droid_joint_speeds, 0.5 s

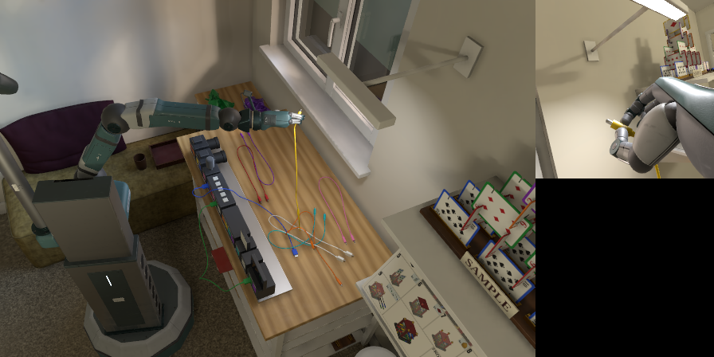R joints 98 23 71 -3 54, -8 -755 1450, 37 -85 -37, -73 -52 46, 0, tips 17 34 107, 19 53 108, 6 45 63. Torso joints 670. Base. Camera -1047 -469 2351, 65 -12 -75, -13 -99 4

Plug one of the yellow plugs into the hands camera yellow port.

[0.00, 0.05, -0.14, 0.00, 0.00, 1.00, 0.000, 0.000, 0.000, 0.000, 0.000, 0.000, 0.000, 0.000, 0.000, 0.000, 0.000, 0.000, 0.000]
